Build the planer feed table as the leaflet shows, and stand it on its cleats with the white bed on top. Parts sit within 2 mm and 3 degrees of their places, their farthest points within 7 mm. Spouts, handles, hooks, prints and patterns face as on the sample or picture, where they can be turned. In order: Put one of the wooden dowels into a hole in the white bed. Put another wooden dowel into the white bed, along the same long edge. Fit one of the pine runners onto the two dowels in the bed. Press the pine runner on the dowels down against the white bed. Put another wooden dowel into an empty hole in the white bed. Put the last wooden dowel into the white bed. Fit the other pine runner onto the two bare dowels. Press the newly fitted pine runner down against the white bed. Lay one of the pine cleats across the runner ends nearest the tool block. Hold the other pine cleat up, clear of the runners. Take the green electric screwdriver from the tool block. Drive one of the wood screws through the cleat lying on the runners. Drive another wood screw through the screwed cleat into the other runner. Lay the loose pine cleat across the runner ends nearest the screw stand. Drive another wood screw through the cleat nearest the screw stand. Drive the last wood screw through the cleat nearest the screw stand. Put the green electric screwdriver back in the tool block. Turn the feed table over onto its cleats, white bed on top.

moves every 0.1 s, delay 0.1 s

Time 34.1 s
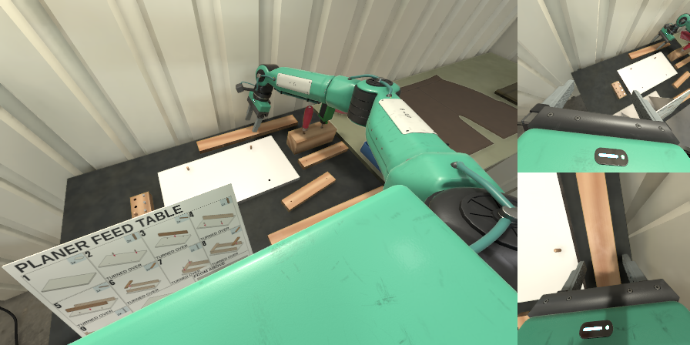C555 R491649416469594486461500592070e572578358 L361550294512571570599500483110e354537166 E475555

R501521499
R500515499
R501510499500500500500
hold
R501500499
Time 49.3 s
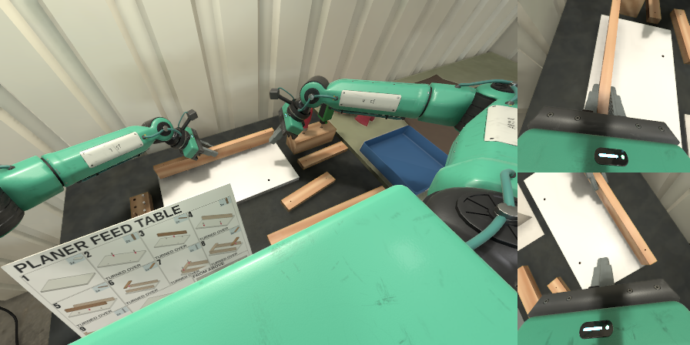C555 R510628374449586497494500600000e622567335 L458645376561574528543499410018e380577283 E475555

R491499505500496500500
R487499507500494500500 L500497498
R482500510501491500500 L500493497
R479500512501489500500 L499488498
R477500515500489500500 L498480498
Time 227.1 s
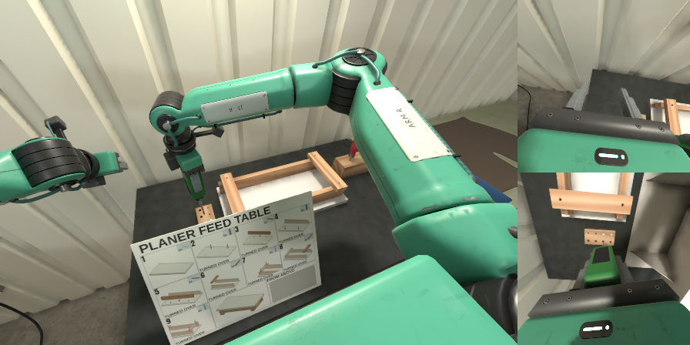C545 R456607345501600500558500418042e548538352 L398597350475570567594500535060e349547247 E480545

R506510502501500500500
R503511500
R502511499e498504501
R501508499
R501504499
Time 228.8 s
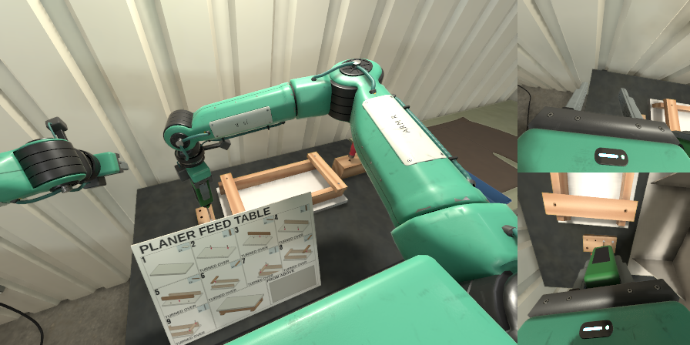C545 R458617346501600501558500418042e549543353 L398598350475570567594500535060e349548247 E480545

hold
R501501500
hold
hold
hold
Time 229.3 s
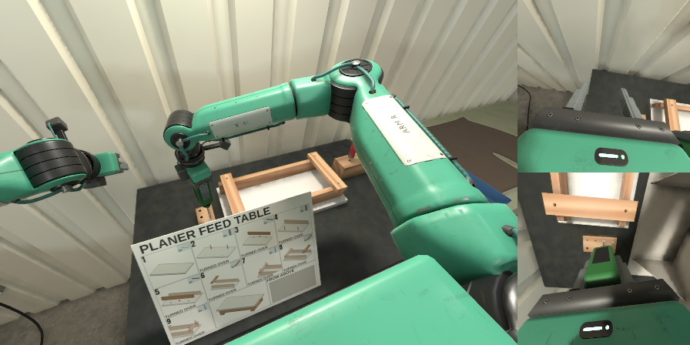C545 R458618346501600501558500418042e549543353 L398598350475570567594500535060e349548247 E480545

hold
hold
R502496499
R501492499
R501485499500500501500
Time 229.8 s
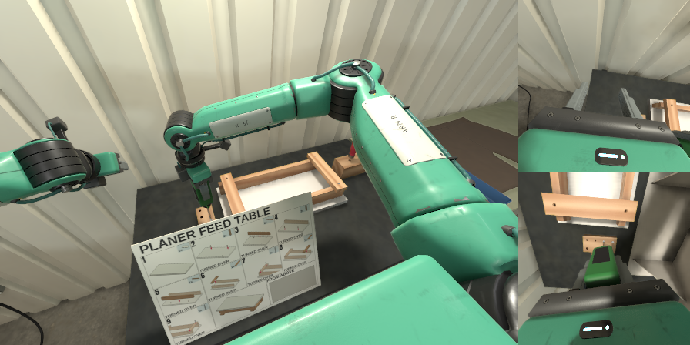C545 R459618346501600501558500418042e549543353 L398598350475570567594500535060e349548247 E480545

R501479499
R501473499
R502469500
R504471506499501502500
R506474514499501504500
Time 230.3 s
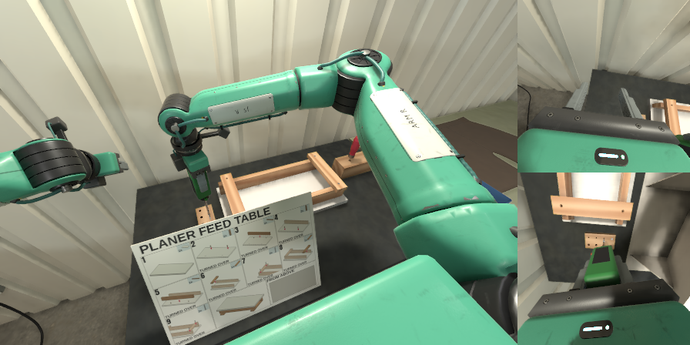C545 R459607346501600501558500418042e551538352 L398598350475570567594500535060e349548247 E480545

R509475525498501505500
R510474533497502505500
R510473537496502504500
R510472540496501503500
R511476541498500500500
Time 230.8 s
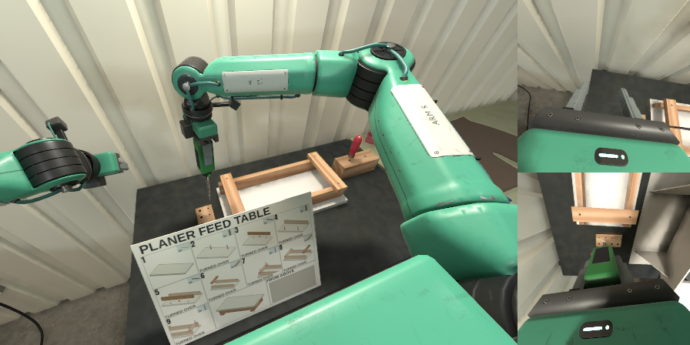C545 R462593361493600496555500417042e559536352 L398598350475570567594500535060e348548247 E480545

R513484540501499497500
R514494534504498495500
R513502527506498494500
R510504517505499495500
R506502508503499498500
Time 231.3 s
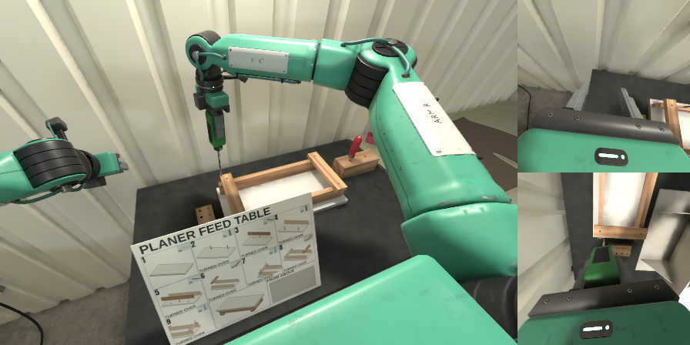C545 R468587381498600498557499418042e558534351 L398598350475570567594500535060e349548247 E480545

hold
hold
hold
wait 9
R501502499
R501506499500500499500
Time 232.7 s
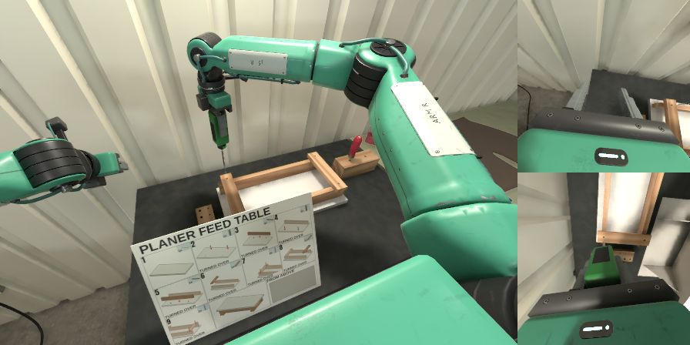C545 R469588383500600500558500418042e558535351 L398598350475570567594500535060e349548247 E480545

R501510499
R501510499
R501507499
R501503499
R501501499
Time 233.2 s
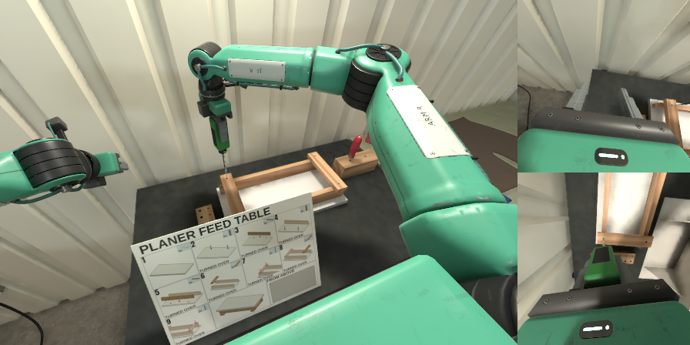C545 R469593383501600500558499418042e557537352 L398598350475570567594500535060e349548247 E480545

hold
hold
hold
R501499499
R501500499
R501502499
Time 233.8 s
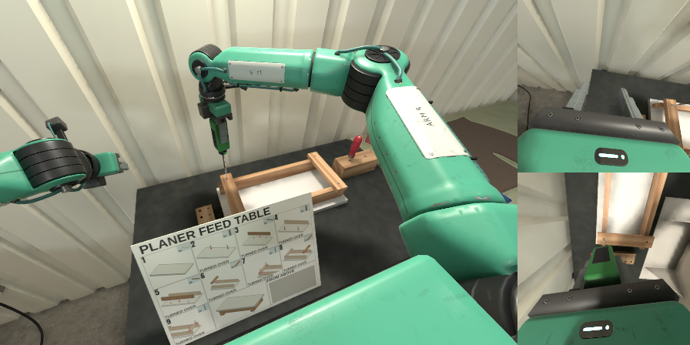C545 R469594383501600500558499418042e557537352 L398598350475570567594500535060e349548247 E480545

R501504499
R501504499
R501504499
R502503499
R502503499
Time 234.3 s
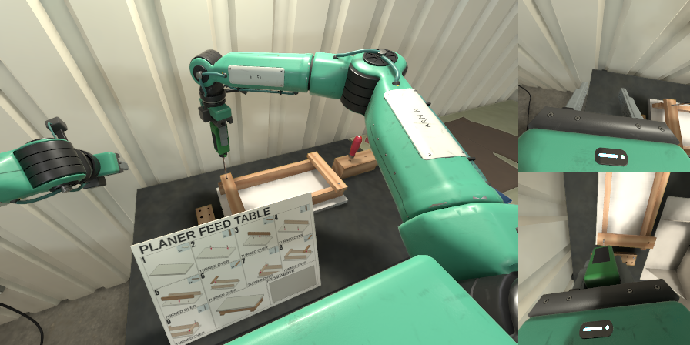C545 R469598383501600500558499418042e557539352 L398598350475570567594500535060e349548247 E480545

R501503499
R501504499
R501504499
R501504499
R501503499
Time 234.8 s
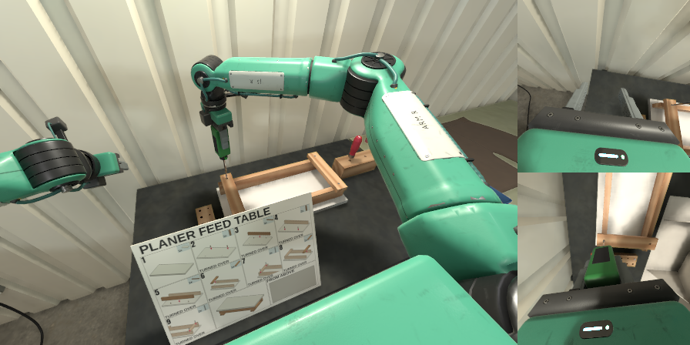C545 R469600384501600500558499418042e557540353 L398598350475570567594500535060e349548247 E480545

R501498499
hold
hold
hold
hold
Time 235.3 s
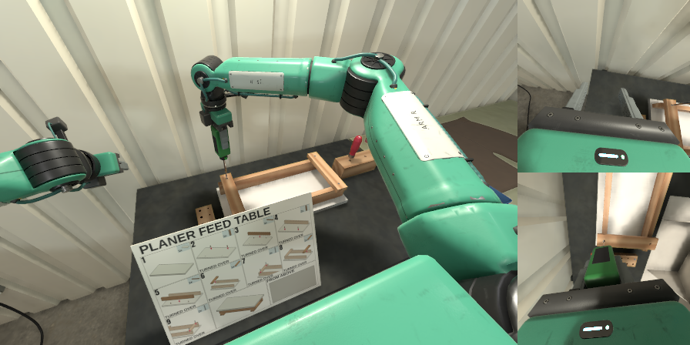C545 R469600384501600500558499418042e557540353 L398598350475570567594500535060e349548247 E480545

hold
hold
R501501499
R501504499
R501507499
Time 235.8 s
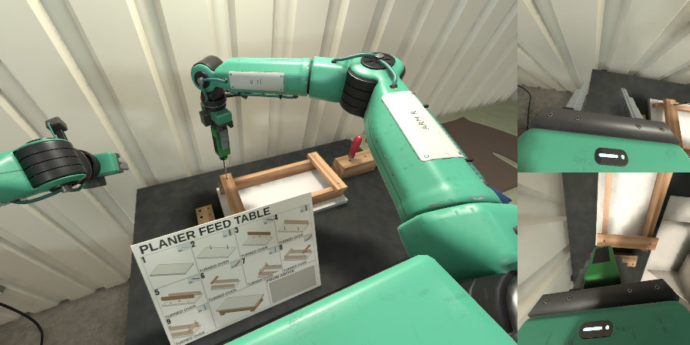C545 R469601384501600500558500418042e557540353 L398598350475570567594500535060e349548247 E480545

R502509499
R502510500
R502511500
hold
hold
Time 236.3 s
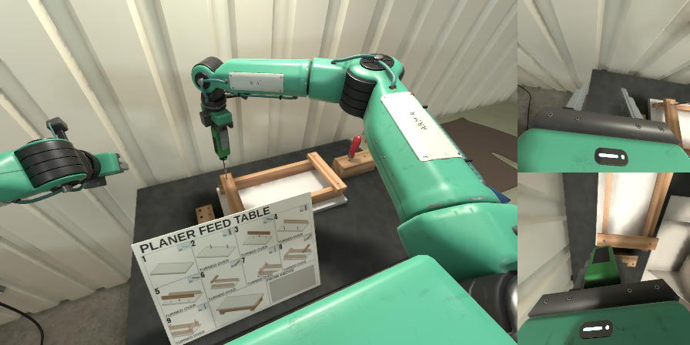C545 R469601384501600500558500418042e557541354 L398598351475570567594500535060e348548248 E480545

R502511500
hold
R502511499
hold
hold
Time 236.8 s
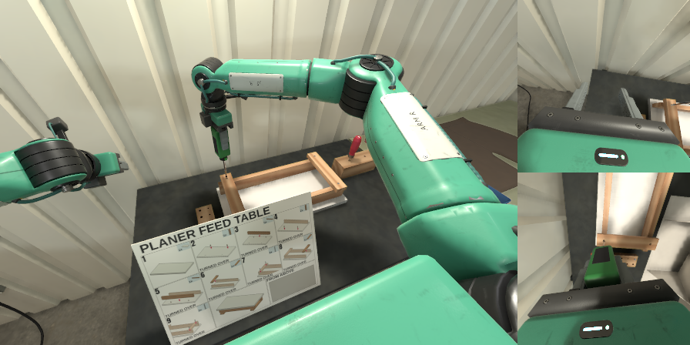C545 R469601384501600500558500419042e557541354 L398598351475570567594500535060e348548248 E480545

hold
hold
hold
hold
R502510500
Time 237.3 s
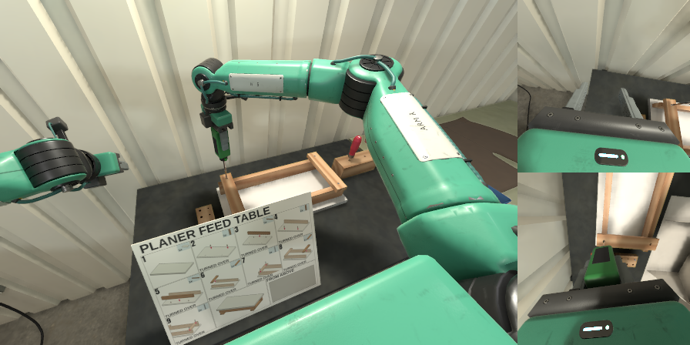C545 R469602384501600500558500419042e557541353 L398598351475570567594500535060e348548248 E480545

R502512500
R502514500
R503515500
hold
R503515500
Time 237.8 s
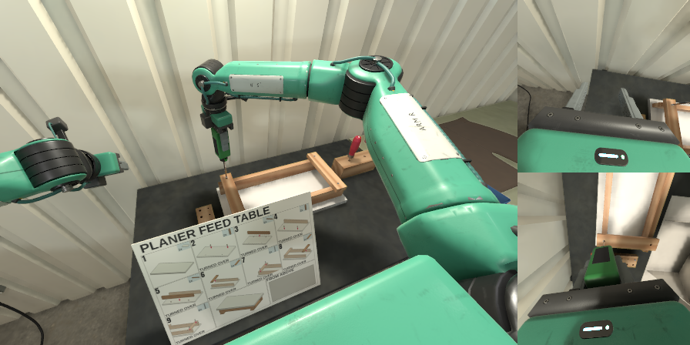C545 R469602385501600500558500419042e557542354 L398598351475570567594500535060e348548248 E480545

R502515500
R502516500
hold
hold
hold
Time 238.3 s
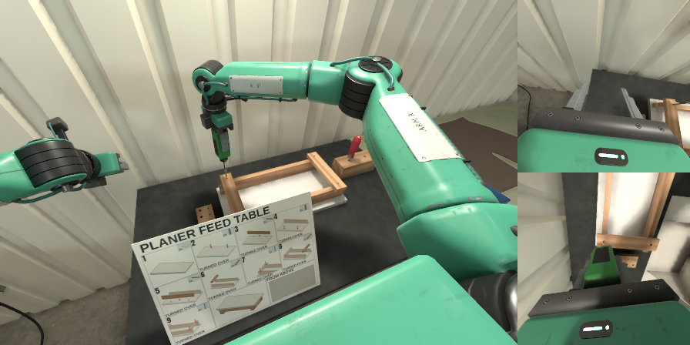C545 R469603385501600500558500419042e557542354 L398598351475570567594500535060e348548248 E480545

R503515500
R503515500
R503515500
R502516500
hold
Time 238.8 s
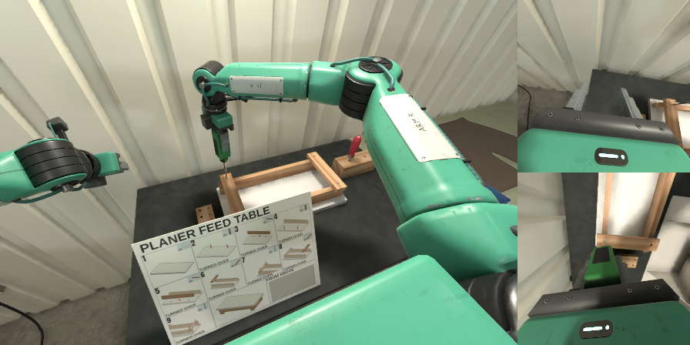C545 R469603385500600500559500419042e557542354 L398598351475570567594500535060e348548248 E480545

hold
hold
R503515500
R503516500
hold
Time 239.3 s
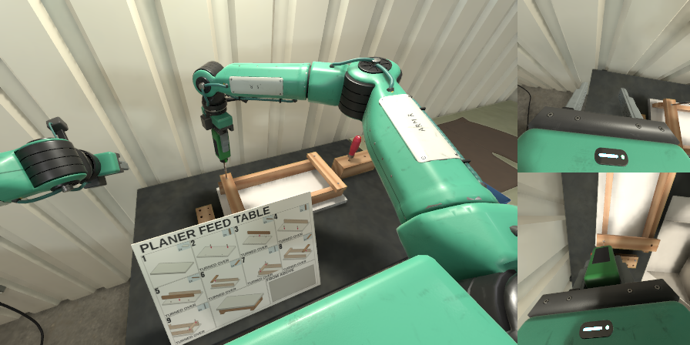C545 R469604385501600500559500419042e557543354 L398598351475570567594500535060e348548248 E480545

hold
hold
hold
R503516500
hold
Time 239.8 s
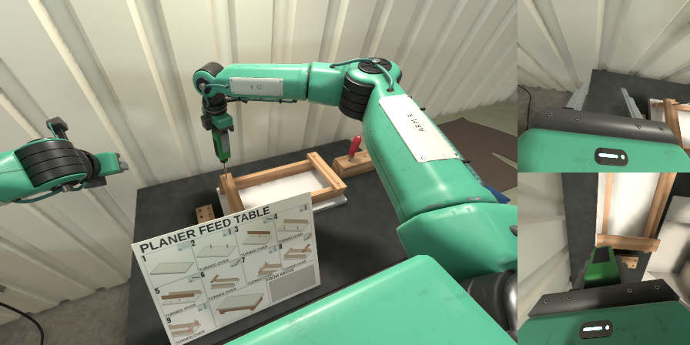C545 R469604385501600500559500419042e557543354 L398598351475570567594500535060e348548248 E480545

hold
hold
R502516501
hold
hold
R503516500
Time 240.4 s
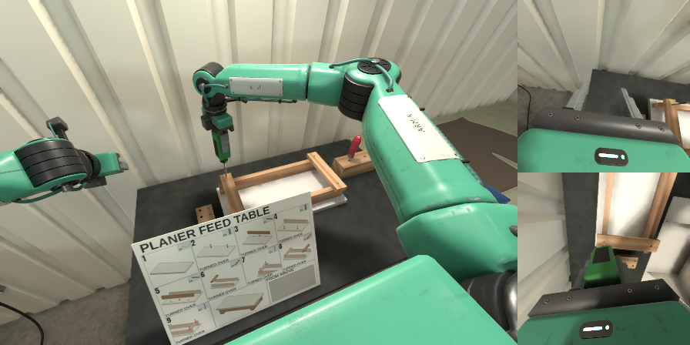C545 R469604385501600500560499420042e556543354 L398598351475570567594500535060e348548248 E480545

hold
hold
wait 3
R503510500
R502503500
R501489499
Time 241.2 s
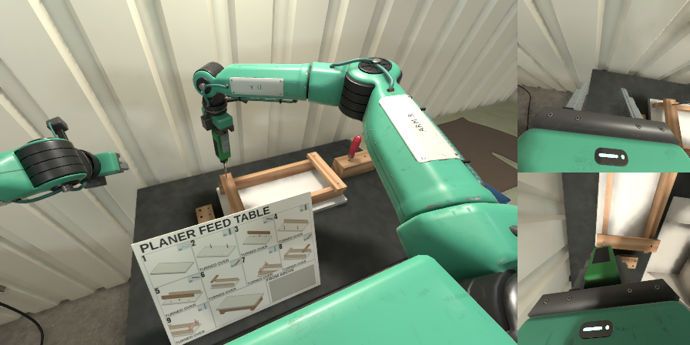C545 R469604384501600500559500420042e557543354 L398598351475570567594500535060e349548248 E480545

R500476496501502501500
R495471487501500504500
R490480477500500507500
R485493466499500509500
R483503457498499509500
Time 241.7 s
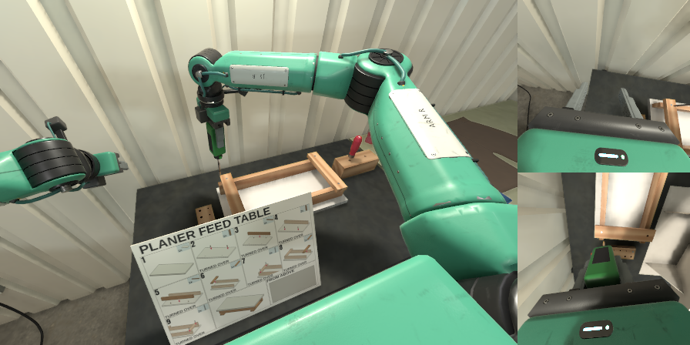C545 R466595377494600500557504418042e559539353 L398597350475570567594500535060e348548247 E480545

R487512453498497505500
R491516451499497501500
R494517449500496497500
R496516450501496494500
R497511457502496492500
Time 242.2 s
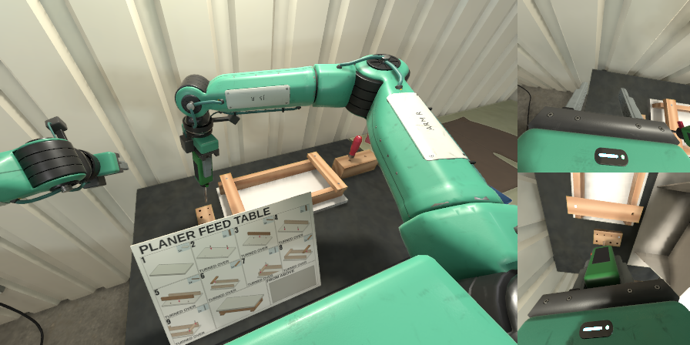C545 R460603351491600498562504421042e559541353 L398598350475570567594500535060e349548247 E480545

R498506465502496492500
R499502478501498494500e482494498
R500500488500499497500e488495498
hold
R502499498
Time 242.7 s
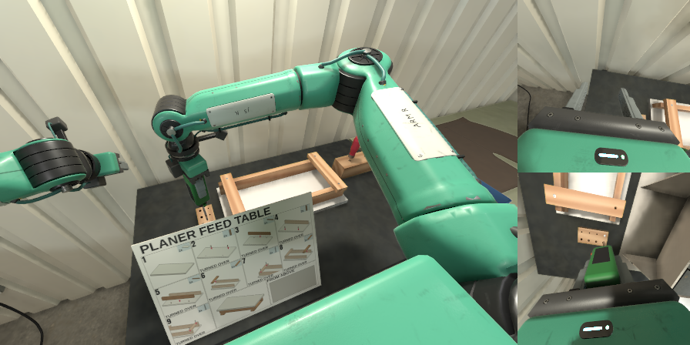C545 R459606338501600500565500424042e550538352 L398598350475570567594500535060e349548247 E480545

hold
hold
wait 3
R504502501
R506507502
R507512502
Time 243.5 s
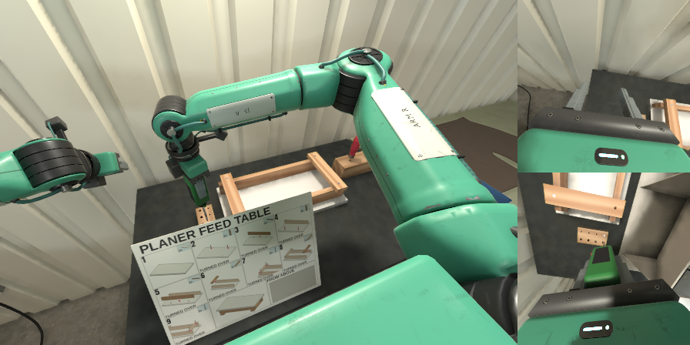C545 R459606339501600500565500424042e550538352 L398598350475570567594500535060e349548247 E480545

R507514502501500500500
R505514501
R503512499
R501509499
R501506499
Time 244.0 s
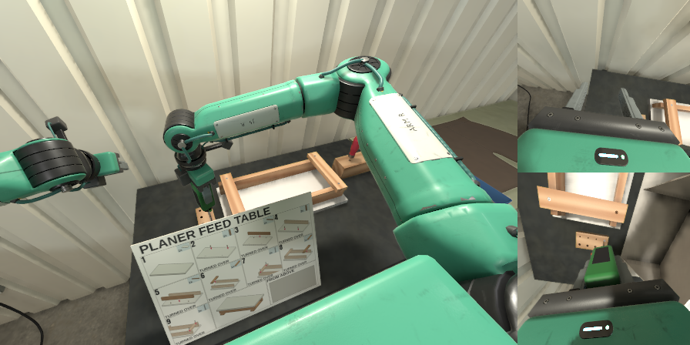C545 R461614339501600501565500424042e552542353 L398598350475570567594500535060e349548247 E480545

hold
R502500499
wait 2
R501498499
R501499498
R501500498
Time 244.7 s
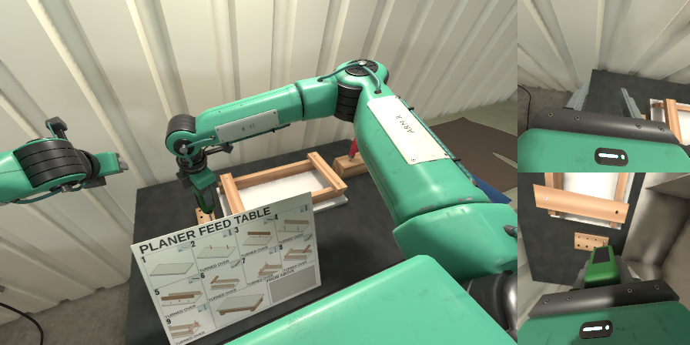C545 R462616340501600501565500424042e552543353 L398598350475570567594500535060e349548247 E480545

R501501498
R501502499
R501502499
R502502499
hold
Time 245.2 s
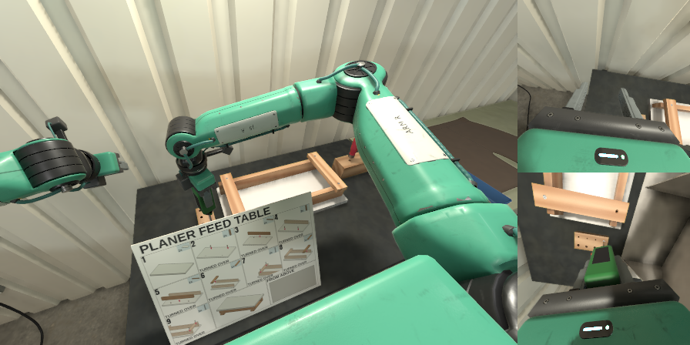C545 R461617339501600501565500424042e551544353 L398598350475570567594500535060e349548247 E480545

hold
hold
hold
hold
hold
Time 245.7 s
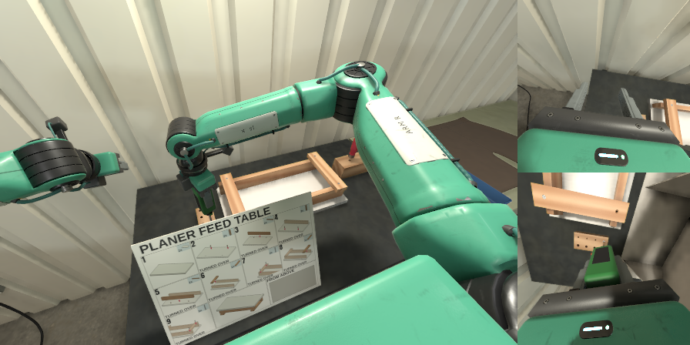C545 R461618339501600501565500424042e551544353 L398598350475570567594500535060e349548247 E480545

hold
hold
hold
hold
R501496499
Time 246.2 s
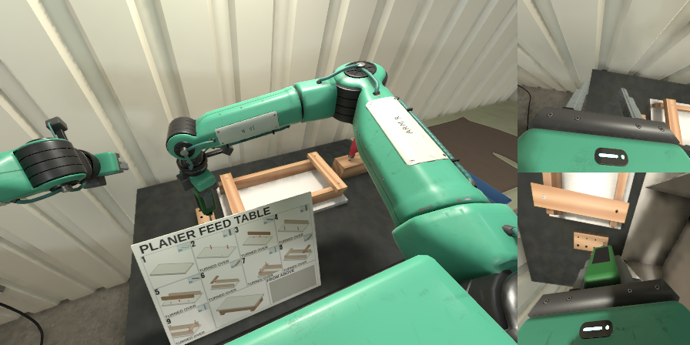C545 R461618339501600501565500424042e551544353 L398598350475570567594500535060e349548247 E480545

R501492499
R501486500
R501480499
R501473499
R502468499500500501500
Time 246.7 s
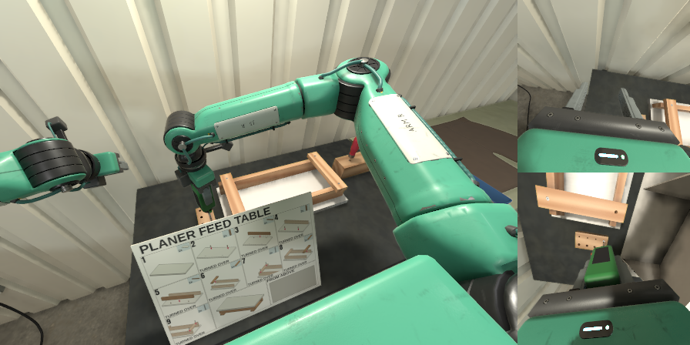C545 R462613339501600501565500424042e552542353 L398598350475570567594500535060e349548247 E480545

R507468498499499503500
R512468496498497505500
R521466499498497506500
R527465502499497506500
R531469506501499503500
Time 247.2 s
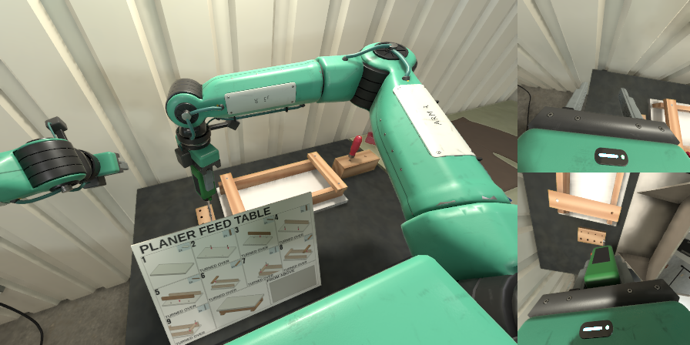C545 R466596339495600499568503426042e562535352 L398598350475570567594500535060e349548247 E480545

R531477510502501498500
R529489510501501495500
R527498507500501494500
R519501505500501495500
R511500502500501497500
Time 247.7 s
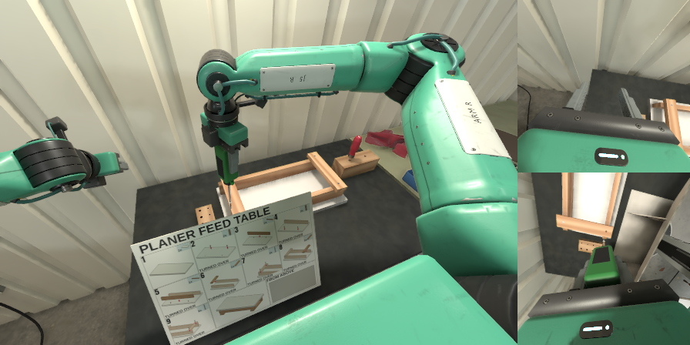C545 R482587343498600500568502426042e577532349 L398598350475570567594500535060e349548247 E480545

R505500500
hold
hold
hold
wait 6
R501502499
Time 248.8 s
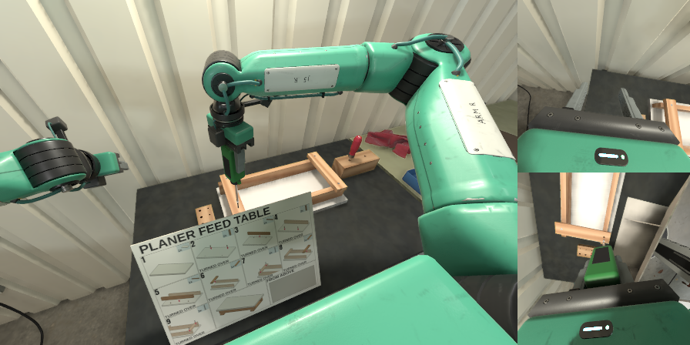C545 R485588344500600500567500426042e578532349 L398598350475570567594500535060e349548247 E480545

R501506499e498502501
R501510499e498502501
R501510498
R501507498
R501504499
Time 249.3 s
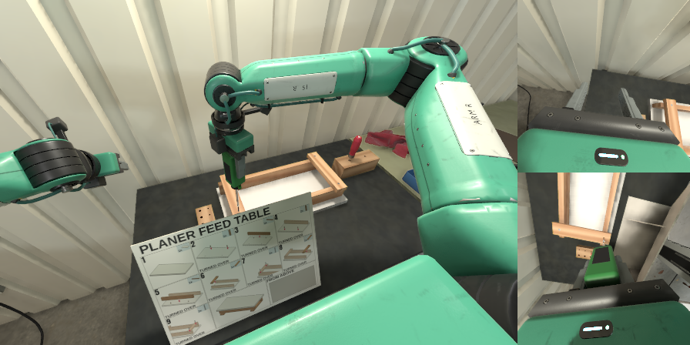C545 R485593344500600500567500426042e578533349 L398598350475570567594500535060e349548247 E480545

hold
hold
R501498499
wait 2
R501500499
R502502500
R502504499
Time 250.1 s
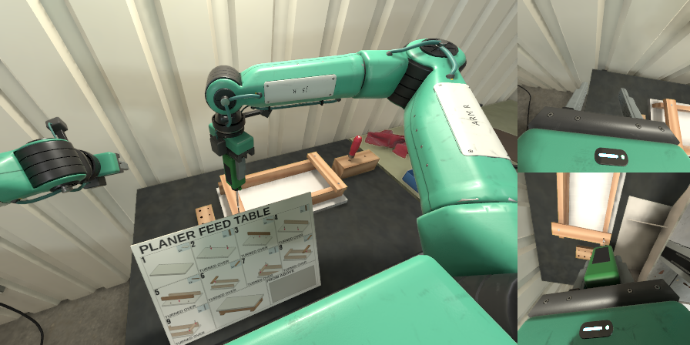C545 R485594344500600500567500426042e578534350 L398598350475570567594500535060e349548247 E480545

R501504499
R501504499
R501503499
R501503499
R500504499
